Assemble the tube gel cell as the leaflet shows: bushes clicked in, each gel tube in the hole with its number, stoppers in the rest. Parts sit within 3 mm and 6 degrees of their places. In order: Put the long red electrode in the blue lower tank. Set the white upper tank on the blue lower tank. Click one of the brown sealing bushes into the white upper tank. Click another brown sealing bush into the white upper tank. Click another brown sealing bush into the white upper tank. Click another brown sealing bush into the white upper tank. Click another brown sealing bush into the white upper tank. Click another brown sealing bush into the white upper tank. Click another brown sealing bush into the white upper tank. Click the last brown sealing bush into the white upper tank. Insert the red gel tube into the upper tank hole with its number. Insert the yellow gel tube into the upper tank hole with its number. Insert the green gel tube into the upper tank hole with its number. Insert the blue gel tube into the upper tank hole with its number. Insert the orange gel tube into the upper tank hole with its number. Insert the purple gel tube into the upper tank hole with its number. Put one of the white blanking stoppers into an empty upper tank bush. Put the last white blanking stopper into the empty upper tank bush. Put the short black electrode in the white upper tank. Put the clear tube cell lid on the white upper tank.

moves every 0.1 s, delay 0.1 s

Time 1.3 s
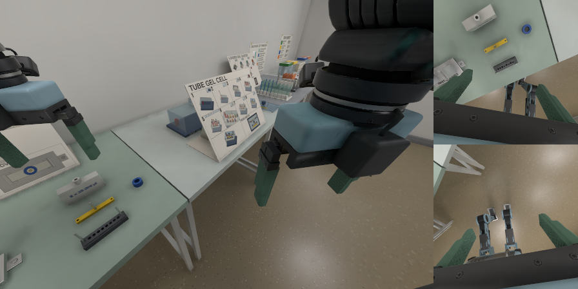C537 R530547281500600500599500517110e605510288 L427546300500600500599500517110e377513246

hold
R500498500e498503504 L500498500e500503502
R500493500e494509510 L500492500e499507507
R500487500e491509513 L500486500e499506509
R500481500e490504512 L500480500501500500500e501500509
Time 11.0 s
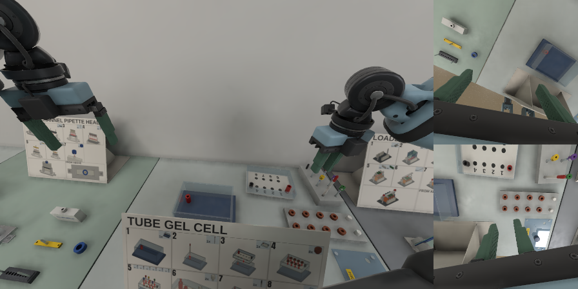C537 R575576321499600499599501516028e633540277 L424550318500600500599500517110e379529266

R554529525501501499500
R554528526
R552527525
R541526519
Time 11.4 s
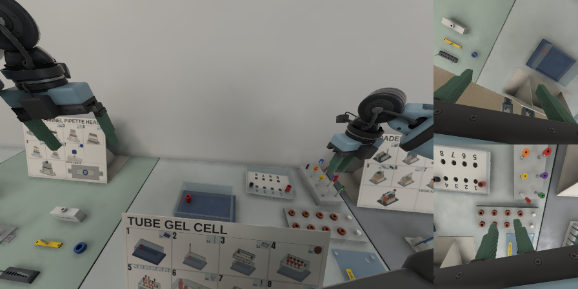C537 R598588332500600500599500515028e639546268 L424550318500600500599500517110e379529266

R526522512
R511513507
R503504503
hold
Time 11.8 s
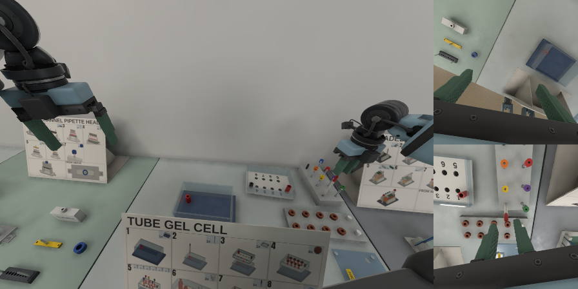C537 R608596337500600500599500515028e639548266 L424550318500600500599500517110e379529266

hold
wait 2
R500509501
R500519501
R500524501
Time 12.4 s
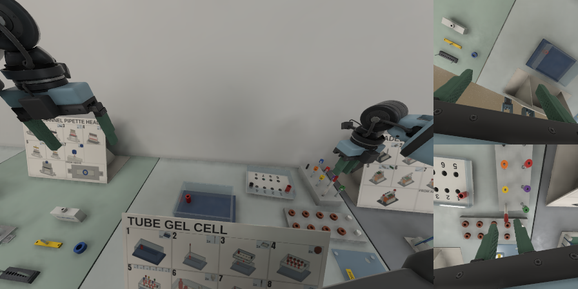C537 R608597337500600500599500515028e640548266 L424550318500600500599500517110e379529266

R500521501
R500513501
R500505500
Re500496500
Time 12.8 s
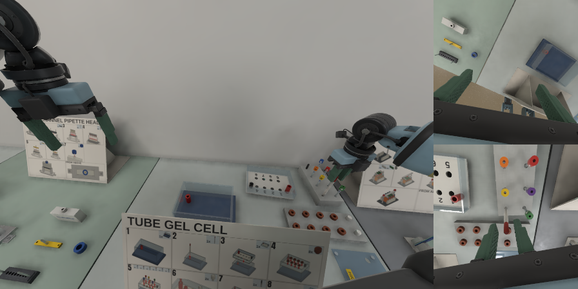C537 R608606337500600500599500515028e639549266 L424550318500600500599500517110e379529266

hold
hold
hold
R500500500500500501472
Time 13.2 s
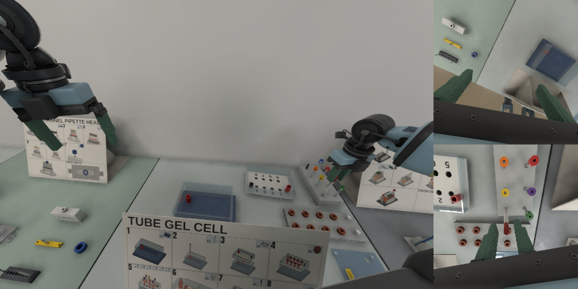C537 R608606337500600500599500515028e639549266 L424551318500600500599500517110e379530266

hold
hold
hold
hold
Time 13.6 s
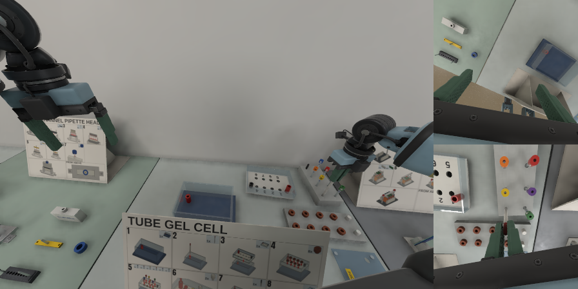C537 R608606337499600500599501515007e639549266 L424551318500600500599500517110e379530266

hold
R500497500
R500486500
R500473500
R499461500
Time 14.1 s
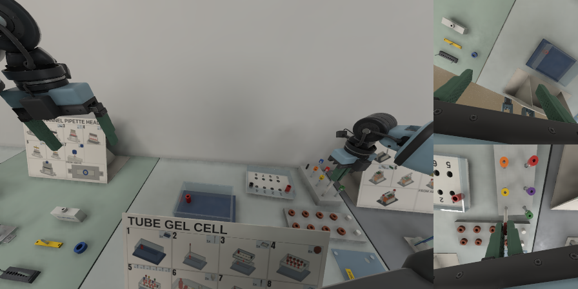C537 R608604337499600500599501515007e639548266 L424551318500600500599500517110e379530266

R495456500
R477464500499497500500
R457477500499493500500
R444487500500490499500
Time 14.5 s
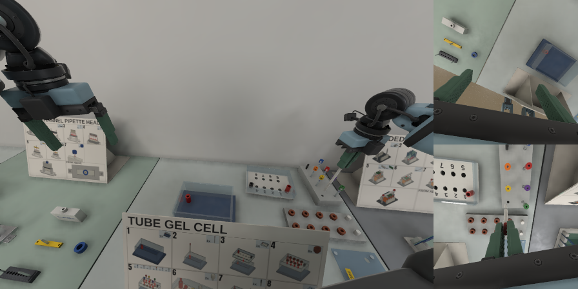C537 R604587337499600500599501516007e638546269 L424551318500600500599500517110e379530266

R438492499500490500500e481492530
R437496499500490500500e479490530
R437496499500490500500
R438495499500490500500
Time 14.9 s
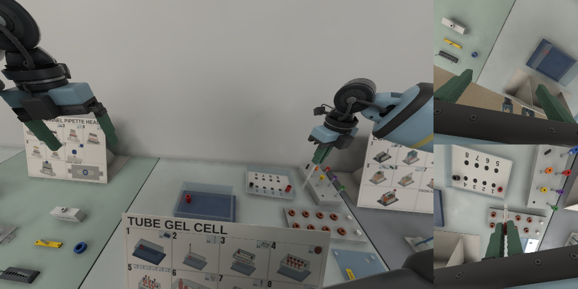C537 R579583337500600500595500531007e631542281 L424551318500600500599500517110e379530266

R437496499500490501500
R437496500500490501500
R437496500500490500500
R437496499500489500500e455491530
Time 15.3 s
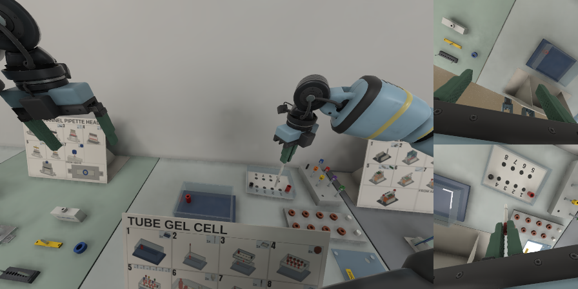C537 R552581336500600500589500545007e616540296 L424551318500600500599500517110e379530266

R438495499501490500500e453490526
R437495499501490500500e451492523
R437495499500490501500e448493520
R437497499500489500500
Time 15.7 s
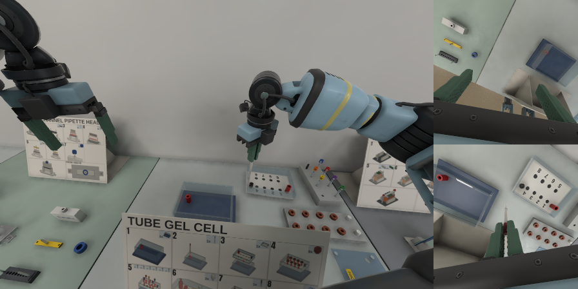C537 R525579336500600500582500558007e596537308 L424550318500600500599500517110e379529266

R437495500501489500500
R437495499501490500500
R438495499500490501500
R438496500500490501500
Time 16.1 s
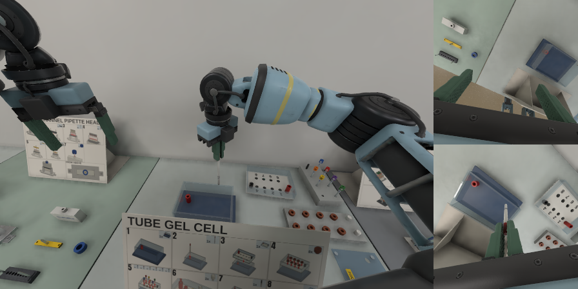C537 R498578335500600500571500570007e571534313 L424551318500600500599500517110e379529266

R440497500501490500500
R453502500501492500500
R470506500501495501500
R488506501
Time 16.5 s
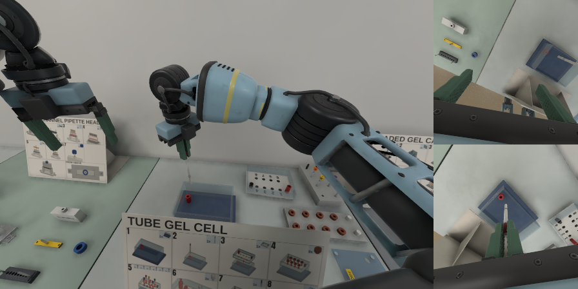C537 R473577335500600500561500579007e546534312 L424551318500600500599500517110e379529266

R498502501
hold
hold
R501510497
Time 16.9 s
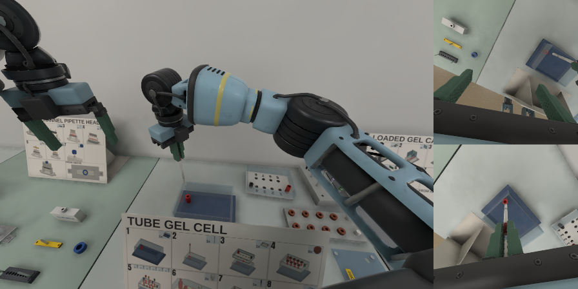C537 R470578335499600500560500580007e543534311 L424551318500600500599500517110e379530266

R502522495
R502532496
R501533499
R500528500
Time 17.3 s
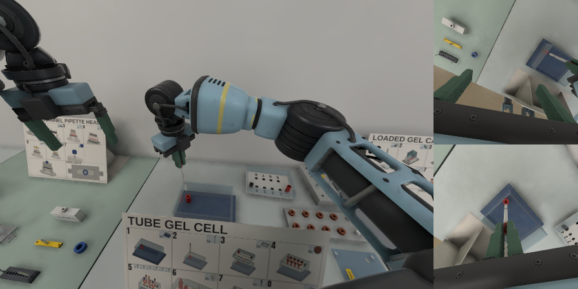C537 R470586333499600500560500580007e545539312 L424551318500600500599500517110e379530266

R500521500
R500520500
R500522500
R500519500
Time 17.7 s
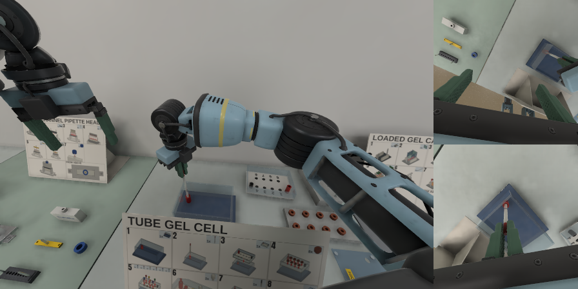C537 R470597333499600500560500580007e546544313 L424551318500600500599500517110e379530266

R500515500
R500508500
hold
hold
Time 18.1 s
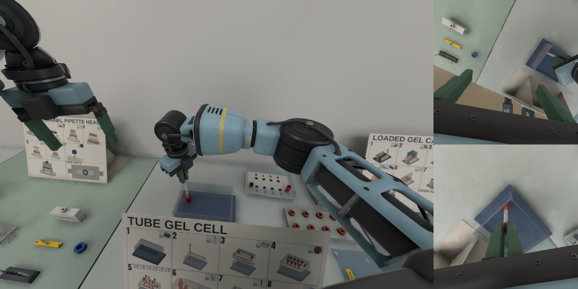C537 R470603333499600500560500580007e546548313 L424551318500600500599500517110e379530266

R500500500500500499523
hold
hold
R500500500
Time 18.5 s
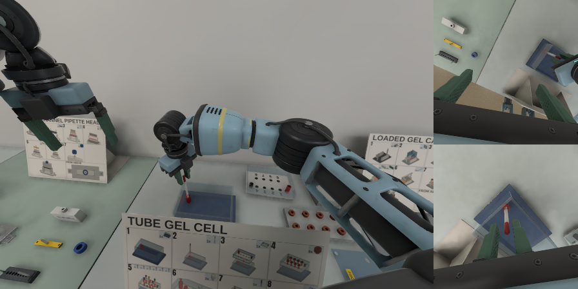C537 R470603333500600500560500580030e545548313 L424551318500600500599500517110e379530266

hold
hold
R500493500
R500480500
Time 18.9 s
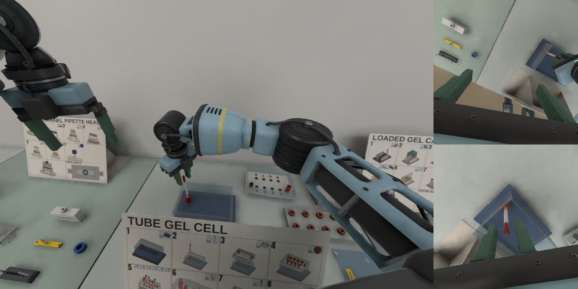C537 R470603333500600500560500580030e545548313 L424551318500600500599500517110e379530266

R503467501500501501500
R510461502500503500500
R525472504500507500500
R545495507500512500500e544494506
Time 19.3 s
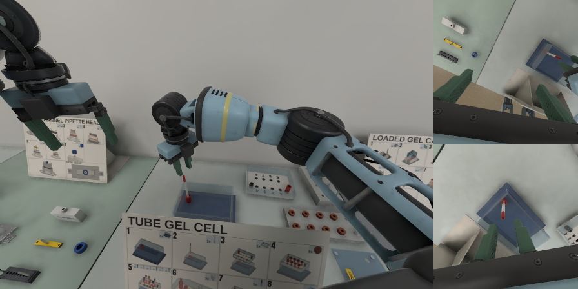C537 R473589334500600501562500578030e547541313 L424551318500600500599500517110e379530266

R558513510499516500500
R562519511499517500500
R561519510500517500500
R560518509500517500500
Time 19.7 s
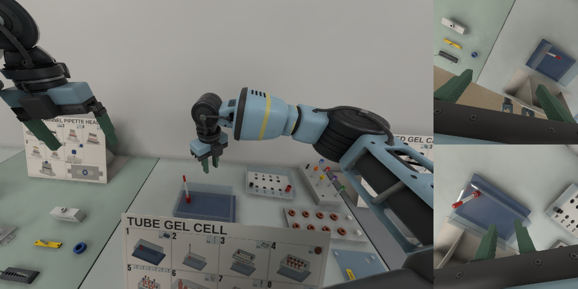C537 R497594338500600500579500562030e568542314 L424550318500600500599500517110e379529266

R559518510500517500500
R561519510499517500500
R560518510499517500500
R560518510500517500500
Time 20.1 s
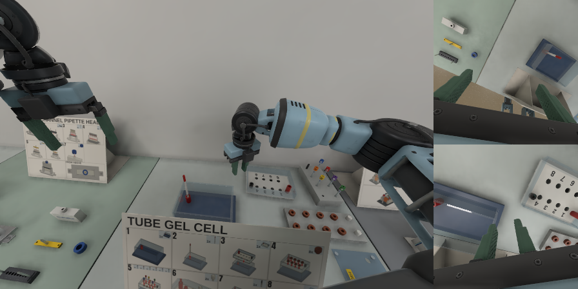C537 R523602342499600500592501540030e591546310 L424550318500600500599500517110e379529266

R561518510500517500500e541505479
R561519510500517500500e539504477
R560518511500517500500
R561519510500517499500
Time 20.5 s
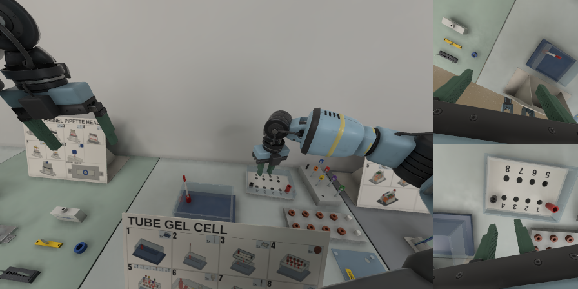C537 R549610347499600500599501515030e609549301 L424551318500600500599500517110e379529266

R561517510500517500500
R560517510500517500500
R551518509500514500500
R536518506500510500500
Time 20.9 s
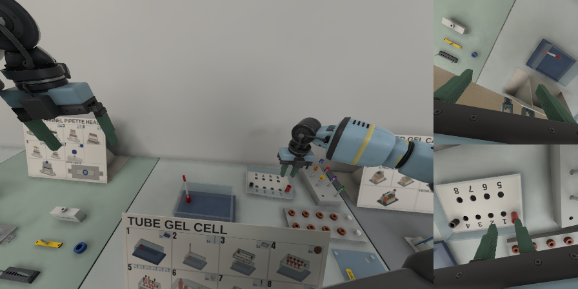C537 R575618351499600500600500490030e621553291 L424550318500600500599500517110e379530266

R521514504500506499500
R508507502
hold
hold
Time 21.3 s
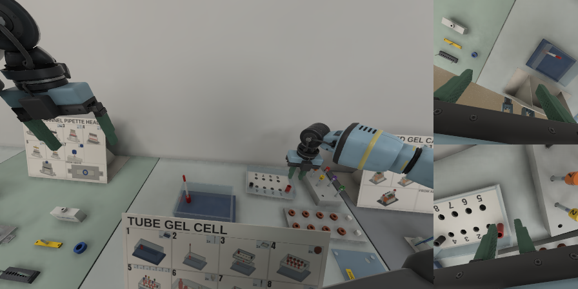C537 R583622353500600500599500483030e624554288 L424551318500600500599500517110e379529266

hold
R500507500
R500515500
R500521500
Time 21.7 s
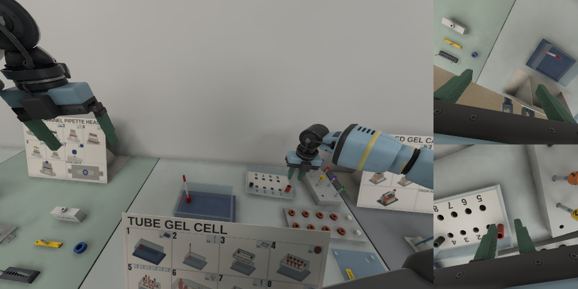C537 R583624353500600500599500483030e624555289 L424550318500600500599500517110e379529266

R500521500
R500521500e497504502
R500518500501500501500
R500510500
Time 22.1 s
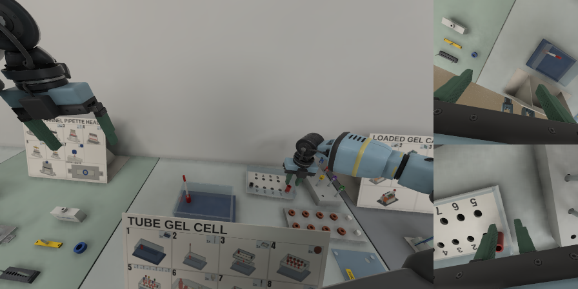C537 R583633353500600500599500483030e623558290 L424551318500600500599500517110e379530266

hold
hold
hold
R499500500500500500470
hold
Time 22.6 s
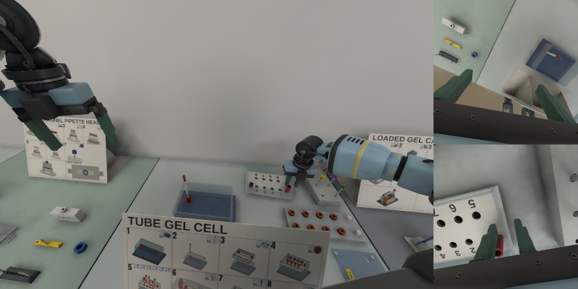C537 R583635353499600501599501483030e623558289 L424551318500600500599500517110e379530266

hold
hold
R500500500
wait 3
R500498500
R500487500
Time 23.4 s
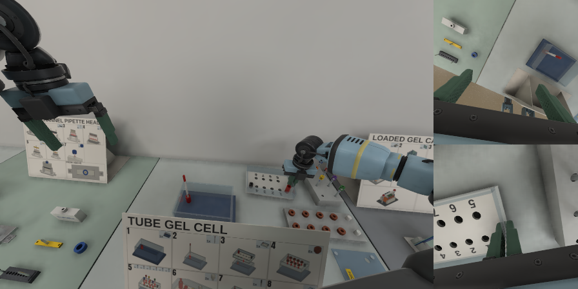C537 R582635353499600501598501483005e623558289 L424551318500600500599500517110e379530266

R499473499500501500500
R494464492500507501500
R489462483500514501500
R481471474500521501500
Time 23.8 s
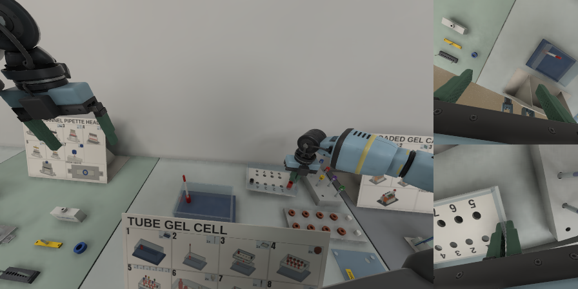C537 R582626351500600500598500479005e624555288 L424551318500600500599500517110e379529266

R476483469500526501500
R472489467500528501500
R469488468500529502500
R466488469500529502500e499495502
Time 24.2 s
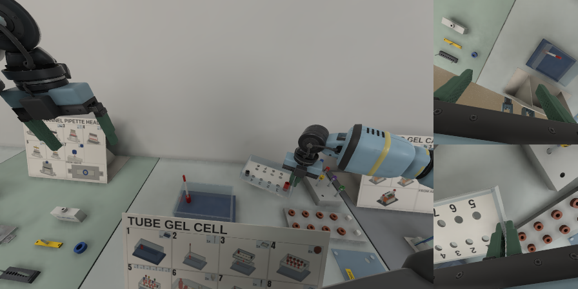C537 R572617339501600500584499446005e627553285 L424551318500600500599500517110e379530266

R465489471500529502500e495495506
R463489474501529501500e491497510
R462488476501529501500e486498514
R461489478500529501500e482498518
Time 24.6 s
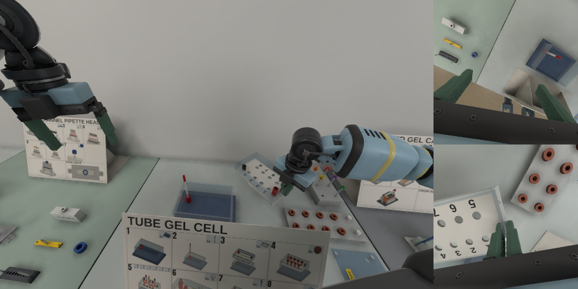C537 R558612327500600500553500415005e625551288 L424551318500600500599500517110e379529266

R459489481501529501500e478498521
R459488484501529501500e474497522
R459487487501529501500e472496522
R459488489501529501500e468496522
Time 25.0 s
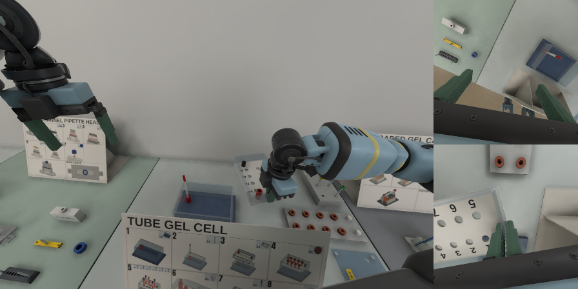C537 R541607318500600500512500401005e615550297 L424550318500600500599500517110e379529266

R459489491501529501500e465496521
R459488495502529501500e464494519
R460488497502529500500e463494518
R461488500502529500500e463493516
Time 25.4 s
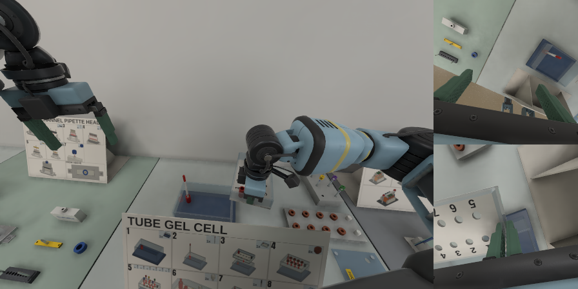C537 R523603314499600499469499405005e601548306 L424551318500600500599500517110e379529266

R463488502502528501500e464493513
R464488504502529500500e465492510
R466488506502529500500e465492508
R469488508502528500500e468491506
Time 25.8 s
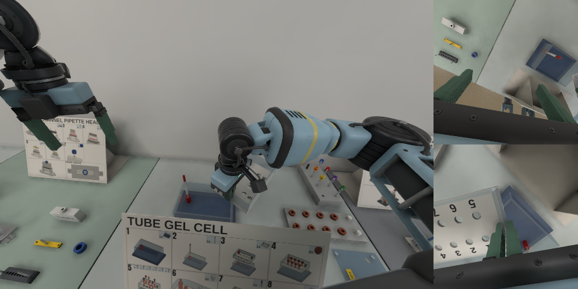C537 R507598314499600500432500427005e585546312 L424551318500600500599500517110e379529266

R471489509501529500500e470492505
R473487511501529500500e472491503
R475487511501529500500e474491502
R478488512501529500500e476491501
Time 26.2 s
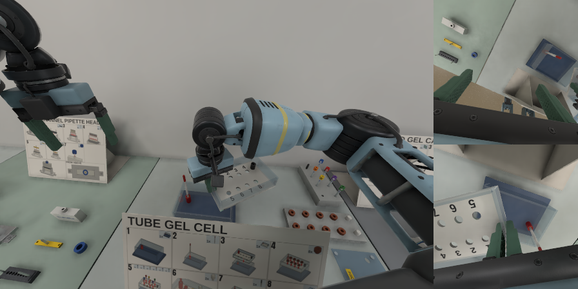C537 R494593318499600500407499463005e572543314 L424551318500600500599500517110e379530266

R481490512501528499500e479492500
R486490511501523499500e483493499
R491494508501518499500e489495499
R495497505500510499500e494498500
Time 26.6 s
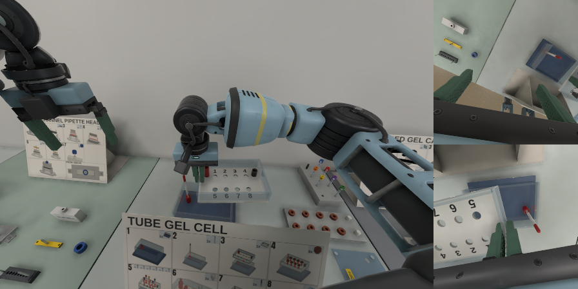C537 R486589323499600501400499502005e563540315 L424551318500600500599500517110e379529266

Re498499500
hold
R501498499500500499500
hold
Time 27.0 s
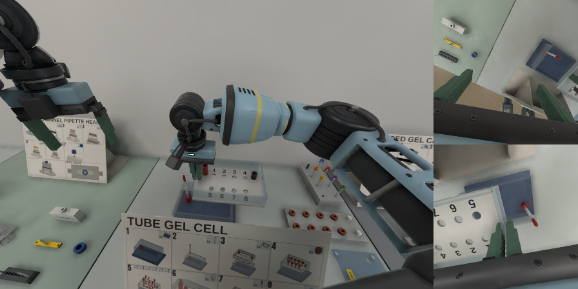C537 R485588324499600501401499511005e562539314 L424550318500600500599500517110e379529266

hold
R489500502
R476500504499501499500
R466500505
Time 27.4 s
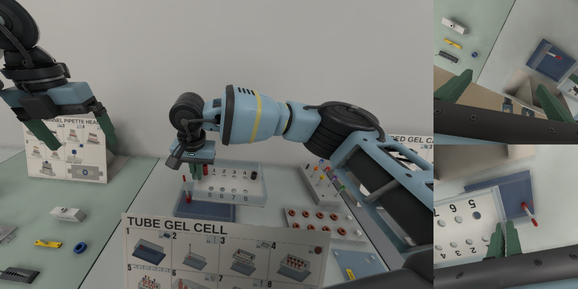C537 R483588324499600501401499512005e560539314 L424550318500600500599500517110e379529266

R464499506
R469499505
R476500504500501500500
R486503502
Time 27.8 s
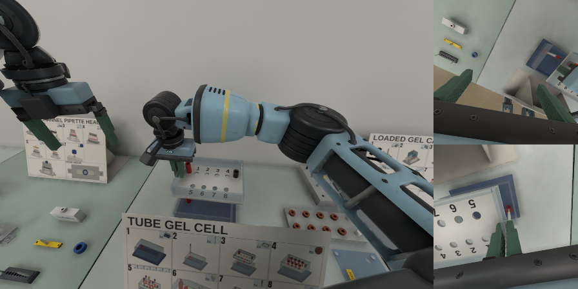C537 R469589326500600499401500512005e545539312 L424550318500600500599500517110e379529266

R494506501
R499507501
R501508500
R501510499
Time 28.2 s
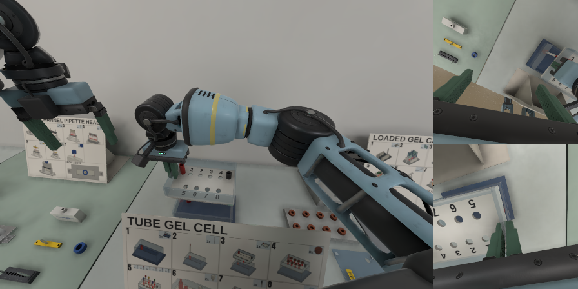C537 R465591327499600499401499513005e541541311 L424550318500600500599500517110e379529266

R501514499
R500523499
R500532499
R500533498
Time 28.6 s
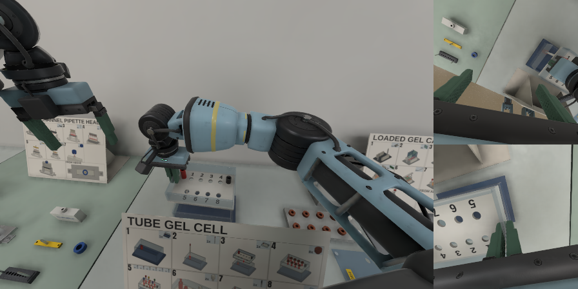C537 R465598327499600499401499513005e542544312 L424550318500600500599500517110e379529266

R501528498
R501519499
R501512500
hold
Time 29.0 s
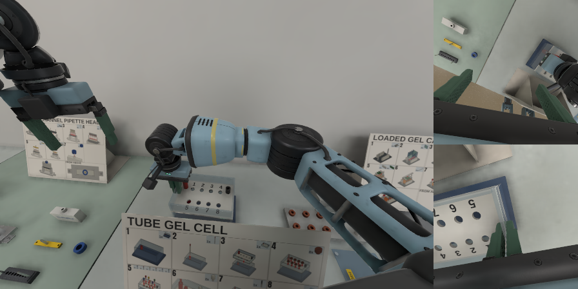C537 R465610326500600499401500514005e541551312 L424550318500600500599500517110e379529266

R499505499
hold
R499501499501499502500
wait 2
R498499499
R498498500501498502500
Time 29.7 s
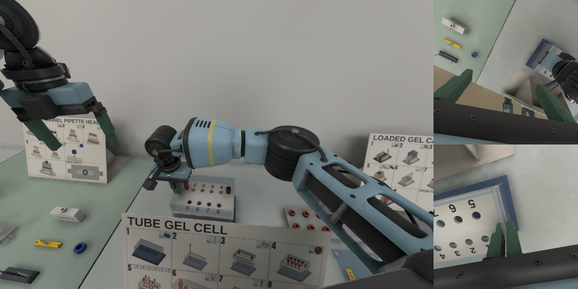C537 R465611327502600498401502514005e540551311 L424550318500600500599500517110e379529266

R497498501
hold
R500499501500499500500
R500500500
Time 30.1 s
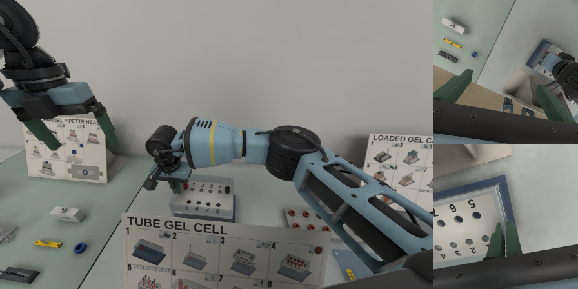C537 R464611327499600499401499512005e541551312 L424550318500600500599500517110e379529266

R500501500
R500502500500500499500
hold
hold
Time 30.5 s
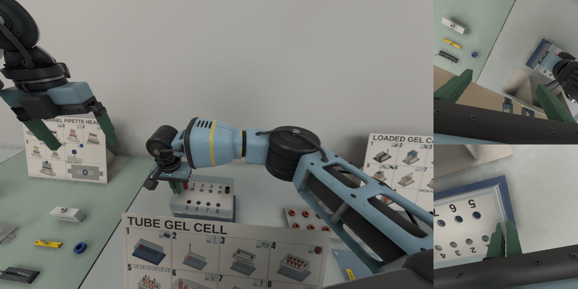C537 R464612327499600498401499512005e541552312 L424550318500600500599500517110e379529266

R500502500501500500527
hold
hold
hold
hold
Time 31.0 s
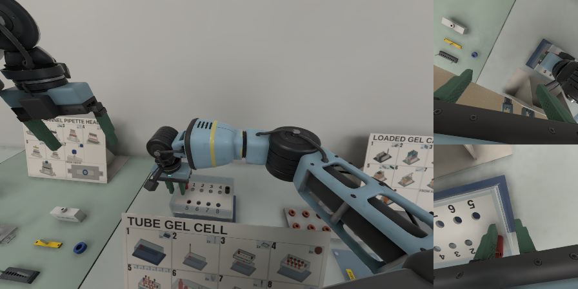C537 R464612327499600499401499512032e541552312 L424550318500600500599500517110e379529266

hold
R500493500
R500480500
R504469500500498500500
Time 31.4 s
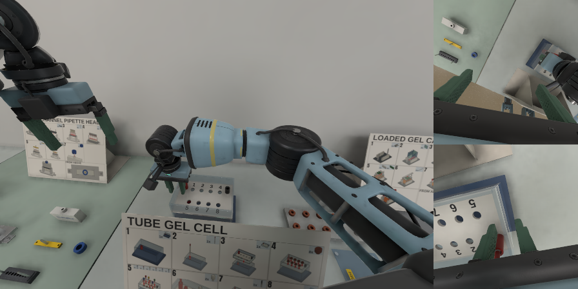C537 R464610327499600499401499512032e541551312 L424550318500600500599500517110e379529266

R512464499500495500500
R527466498500489500500
R545474497499481500500
R558482497499476500500
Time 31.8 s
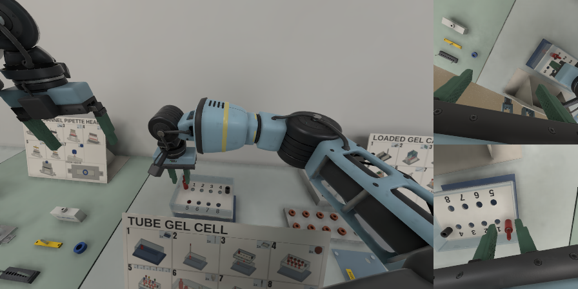C537 R473596327499600500400499499032e547544313 L424550318500600500599500517110e379529266

R562488496500474499500
R563492495500473499500
R563497495499473499500e562499492
R563503496499473500500e561502487
